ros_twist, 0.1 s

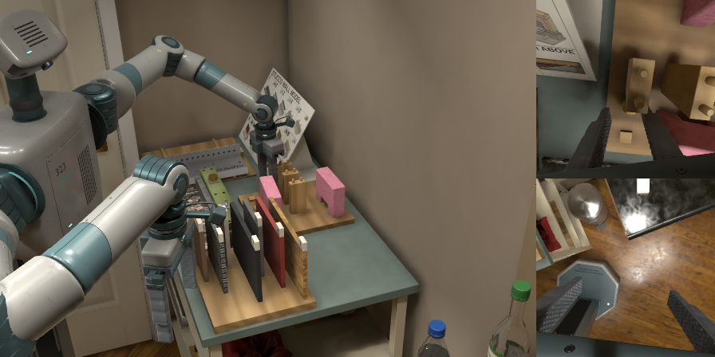R 439 -282 380, 0 0 -100, 0 -100 0, 128. L 404 674 66, 0 0 -100, 70 -72 0, 44. Base. Camera 785 -1100 1146, -18 84 -51, 98 19 -4

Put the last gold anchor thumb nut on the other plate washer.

right_twist: {linear: {x: 0.000, y: 0.000, z: 0.000}, angular: {x: 0.00, y: 0.00, z: 0.00}}
right_gripper: {position: 0.128}
left_twist: {linear: {x: 0.032, y: -0.031, z: -0.074}, angular: {x: -0.01, y: 0.01, z: 0.09}}
left_gripper: {position: 0.044}
cmd_vel: {linear: {x: 0.000, y: 0.000}, angular: {z: 0.00}}
